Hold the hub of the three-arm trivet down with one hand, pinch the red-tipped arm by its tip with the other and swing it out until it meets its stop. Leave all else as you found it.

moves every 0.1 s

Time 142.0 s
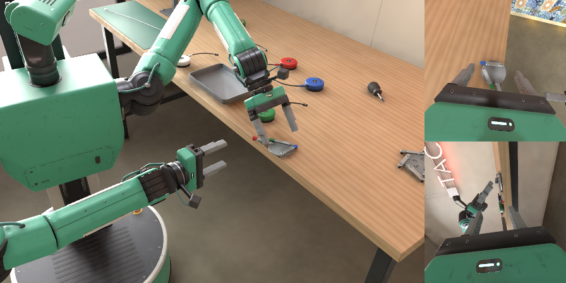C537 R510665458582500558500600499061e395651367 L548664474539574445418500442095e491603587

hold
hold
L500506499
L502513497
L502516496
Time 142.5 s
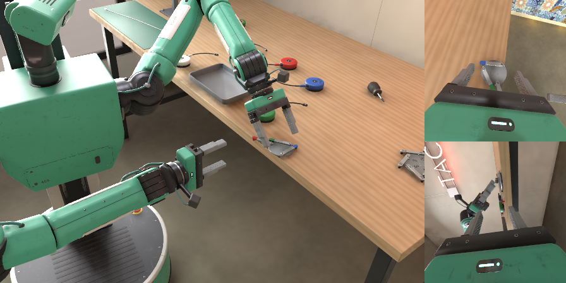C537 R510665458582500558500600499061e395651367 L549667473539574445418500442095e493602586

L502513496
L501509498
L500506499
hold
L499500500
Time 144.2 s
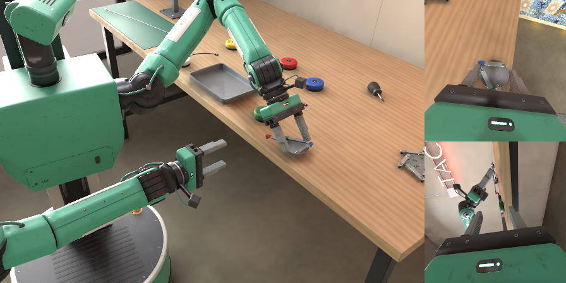C537 R510665458582500558500600499061e395651367 L561666466541575447421500439069e505604579

L548492478499494499500
L549495478499494499500
L549498478500494499500
L549501478500494499500
L548504478499495499500
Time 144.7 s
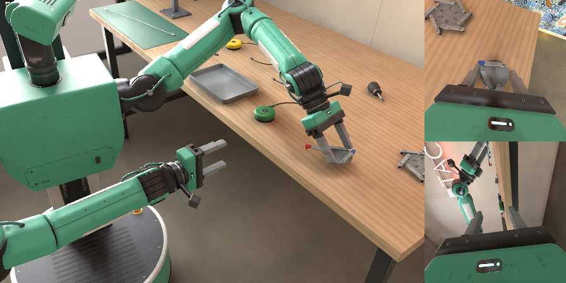C537 R510665458582500558500600499061e395651367 L587665455546575452428500431069e524613565

L542507481499495499500
L534509485500496499500
L524509489500497499500
L516509493500498499500
L509506497
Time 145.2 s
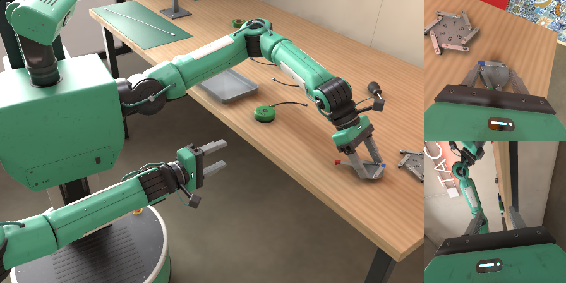C537 R510665458582500558500600499061e395651367 L604670447549575455432500426069e536627556

L505503498
L501500499
L499500500500499500500
hold
L498500501500500500500
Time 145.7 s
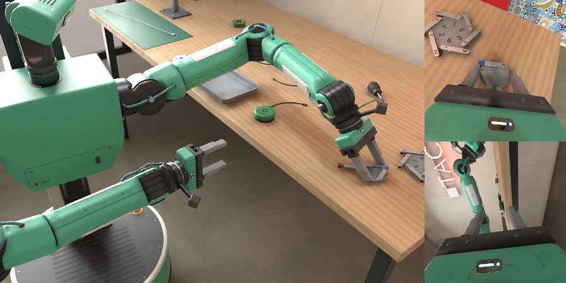C537 R510665458582500558500600499061e395651367 L606671446550574455433500426069e537630555

hold
hold
L499498501
hold
hold
hold
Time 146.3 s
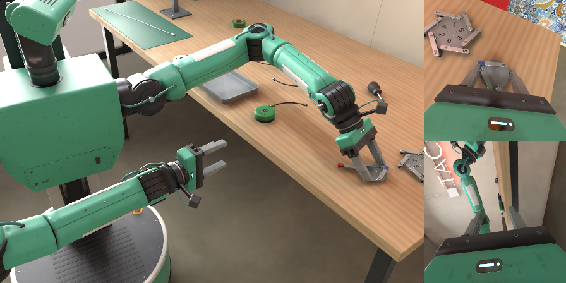C537 R510665458582500558500600499061e395651367 L606671447550574455433500426069e537630555

L498499501500500500515
hold
hold
L499498500
hold
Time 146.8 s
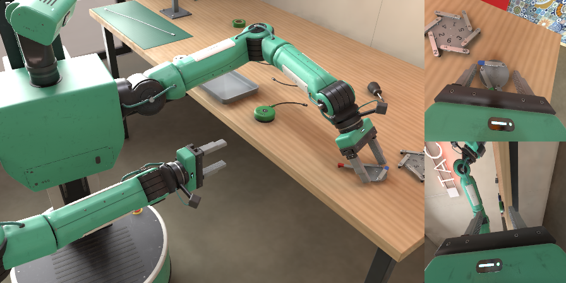C537 R510665458582500558500600499061e395651367 L606671446549574455433500426084e537630555

L499494500
R499499500500500500540 L498489501
R498499501500500500540 L495479503
R498499501500500500540 L492469506500500499526
R498499501500500500520 L488461510
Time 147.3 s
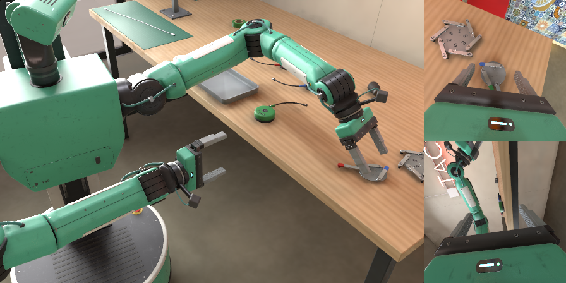C537 R510665458582501558500600499110e395651367 L604662448550574455433500426103e536626556

R499499500 L485457514500500500500
L485460514
L487468511
L491482506
hold
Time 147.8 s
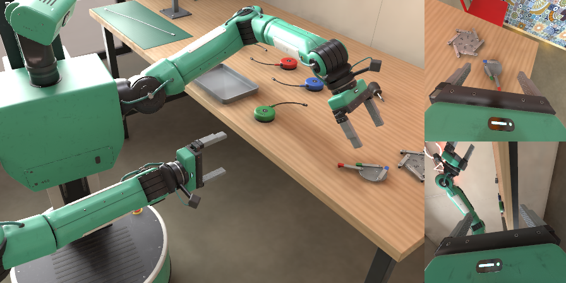C537 R510665458582501558500600499110e395651367 L598647453550574455433500426110e530618560

L499499501
hold
hold
hold
hold
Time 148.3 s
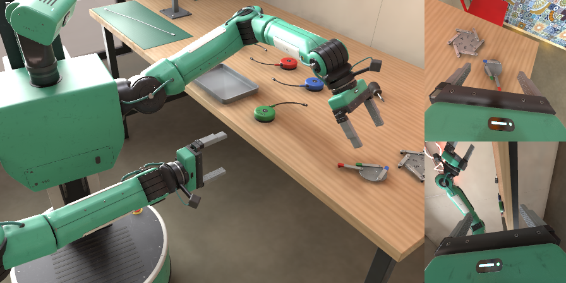C537 R510665458582501558500600499110e395651367 L599647453550574455433500426110e530618561

hold
hold
hold
hold
hold
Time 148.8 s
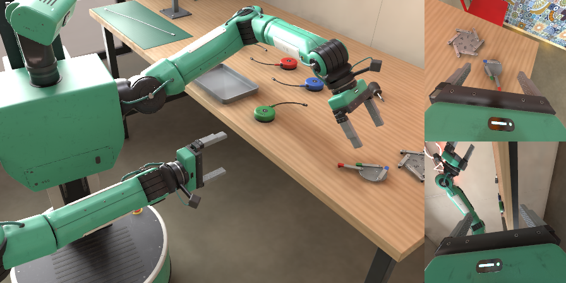C537 R510665458582501558500600499110e395651367 L599647453550574455433500426110e530618561

done
